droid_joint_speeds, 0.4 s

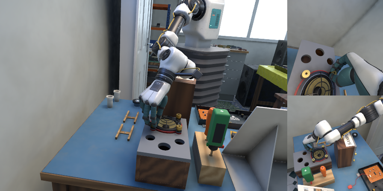R joints 22 45 61 11 -68 58, 431 -689 138, 0 0 -100, 31 -95 0, 3, tips 18 38 124, 24 55 125, 6 58 125, -10 43 56, -22 42 51. Torso joints 440. Base. Camera 878 -1057 456, -76 54 -36, 55 83 7

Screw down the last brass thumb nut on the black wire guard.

[0.00, 0.00, 0.00, 0.00, 0.00, 0.00, 0.85, 0.000, -0.023, 0.001, 0.001, 0.024, 0.001, -0.002, 0.022, 0.000, 0.000, -0.003, 0.005, 0.000, -0.002, 0.005, 0.000, 0.000, 0.000, 0.000]
